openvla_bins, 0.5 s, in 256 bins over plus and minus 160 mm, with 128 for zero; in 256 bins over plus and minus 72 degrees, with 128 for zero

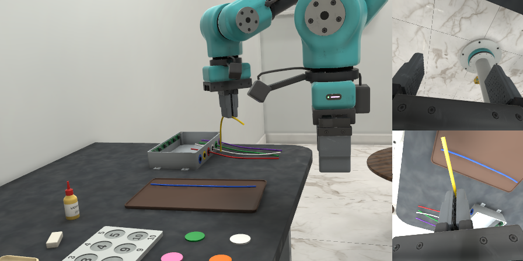R 73 -42 994, 8 98 18, -95 13 -27, 3. L 192 31 634, 8 97 22, 23 -23 95, 94. Camera 350, -8 -97 -21

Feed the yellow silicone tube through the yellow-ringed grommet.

162 119 179 132 215 147 0 128 128 128 128 128 128 255
